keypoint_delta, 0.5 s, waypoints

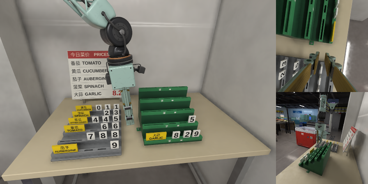R -32 344 486, 12 99 1, 12 0 -99, 22. Base. Camera 456, 1 41 91, 100 -1 0

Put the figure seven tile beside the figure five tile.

R350524474488502499488502499 B500500500
